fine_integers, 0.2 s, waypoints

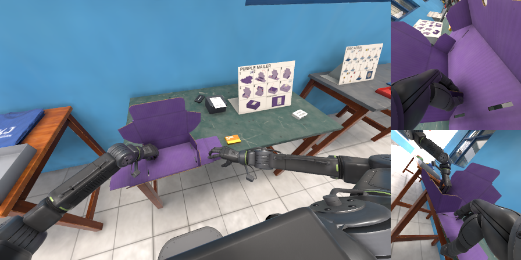R 395 -203 821, 28 40 -87, 57 66 49, 66, tips 12 -1 104, 18 78 107, 3 79 105, -11 79 102, -23 78 90. L 512 89 795, 25 10 -96, -39 92 -1, 0, tips 13 -33 104, 16 -44 104, 3 -42 105, -11 -42 101, -23 -43 91. Base. Camera 125 -23 1374, 65 -18 -74, -27 -96 0
39525,-20324,82122,10091,27365,7373,6647,1173,-74,10387,1804,7804,10731,295,7861,10514,-1065,7883,10231,-2293,7830,9048,51151,8917,79519,-5769,28150,694,0,1325,-3335,10395,1626,-4383,10403,304,-4246,10499,-1068,-4157,10100,-2301,-4268,9099,0,0,0

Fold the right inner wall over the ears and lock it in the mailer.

38134,-20780,80737,11175,25931,8022,6573,1253,16,10488,1845,8174,10522,234,7953,10550,-1062,7886,10227,-2284,8008,9024,51114,9094,78268,-5779,28245,807,0,1464,-5244,9510,1625,-3406,10036,366,-3723,10244,-1055,-4091,10071,-2294,-4182,9134,-9,-3,-2
